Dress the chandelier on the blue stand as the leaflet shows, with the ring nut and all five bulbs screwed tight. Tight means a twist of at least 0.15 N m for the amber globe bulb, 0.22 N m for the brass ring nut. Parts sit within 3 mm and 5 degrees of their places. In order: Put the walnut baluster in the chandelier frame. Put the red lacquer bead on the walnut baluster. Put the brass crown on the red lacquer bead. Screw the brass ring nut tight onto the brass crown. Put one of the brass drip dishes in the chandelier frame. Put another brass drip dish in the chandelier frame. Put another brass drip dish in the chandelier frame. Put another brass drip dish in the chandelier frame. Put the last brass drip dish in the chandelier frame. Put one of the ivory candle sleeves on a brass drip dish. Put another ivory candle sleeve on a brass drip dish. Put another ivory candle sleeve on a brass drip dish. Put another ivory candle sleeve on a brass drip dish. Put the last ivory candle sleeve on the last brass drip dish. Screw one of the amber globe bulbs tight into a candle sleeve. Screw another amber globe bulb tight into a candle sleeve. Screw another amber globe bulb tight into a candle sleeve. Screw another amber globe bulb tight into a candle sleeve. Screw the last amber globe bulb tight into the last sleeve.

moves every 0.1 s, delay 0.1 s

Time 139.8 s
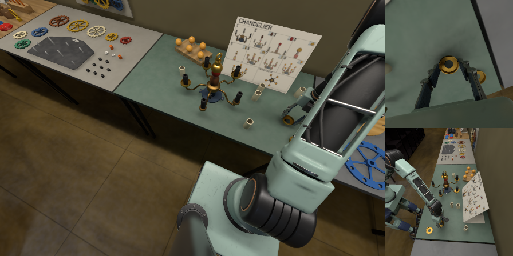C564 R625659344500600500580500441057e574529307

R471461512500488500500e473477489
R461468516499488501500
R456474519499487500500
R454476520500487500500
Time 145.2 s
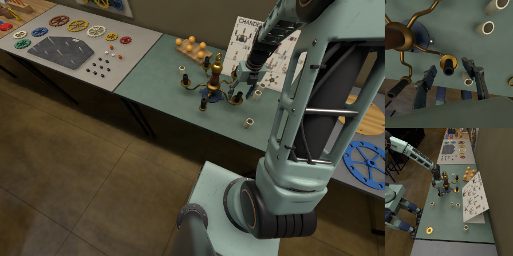C564 R556639363500600500600500504078e540513299

R514455495500512500500
R524459492500512500500
R535474488499512500500
R539490487499511500500
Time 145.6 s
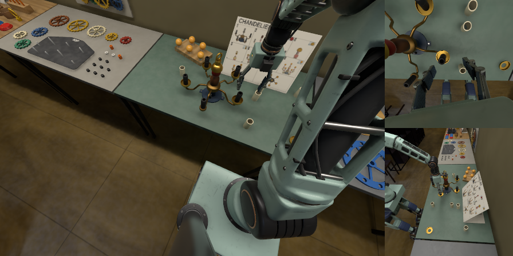C564 R563621361500600501599500487082e541507289

R535501489499509500500
R526505491500506500500
R520506493500505499500
R520507492500505499500
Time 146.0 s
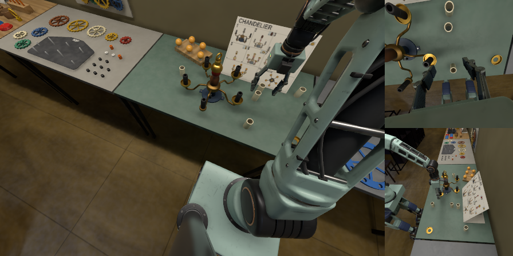C564 R577621357500600501597500475082e546506287

R528510488500507500500
R538513483500510500500
R544516477500512500500e512505506
R543518472500513500500e513505506
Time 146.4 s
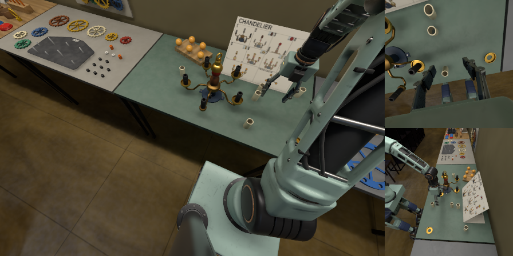C564 R591626351500600500593500463082e550507289

R541517469500513499500
R540517465500513499500
R537517463500512500500
R535516462500512499500
